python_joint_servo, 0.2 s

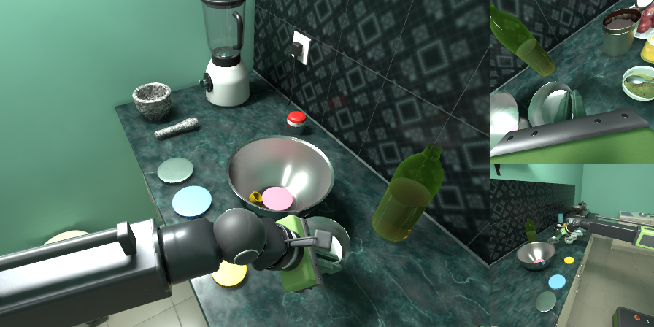R joints -79 251 0 -45 14, 230 935 111, 13 69 -71, 92 -35 -17, 6. Torso joints 692. Camera 399 655 646, -63 35 -69, 48 88 0
arm.servo_j([-1.380, 0.251, 0.003, -0.787, 0.246])
arm.gripper.move(0.006)
torso.move(0.692)

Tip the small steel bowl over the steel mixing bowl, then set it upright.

arm.servo_j([-1.380, 0.253, 0.002, -0.792, 0.247])
arm.gripper.move(0.000)
torso.move(0.665)
